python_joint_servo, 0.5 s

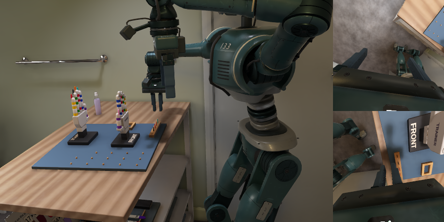R joints 84 46 -85 125 -94 93 3, 359 -151 148, 1 0 -100, 97 -25 1, 16. L joints -3 120 23 105 124 -99 25, 352 386 373, 0 0 -100, 0 -100 0, 110. Torso joints 439. Base. Camera 409 1105 552, -7 -95 -32, -99 9 -7
right.servo_j([1.465, 0.810, -1.486, 2.181, -1.634, 1.621, 0.046])
right.gripper.move(0.016)
left.servo_j([-0.053, 2.095, 0.399, 1.831, 2.170, -1.719, 0.429])
left.gripper.move(0.110)
torso.move(0.439)
base.move(0.000, 0.000, 0.000)

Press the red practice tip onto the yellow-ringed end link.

right.servo_j([1.329, 1.047, -1.547, 2.135, -1.779, 1.478, -0.210])
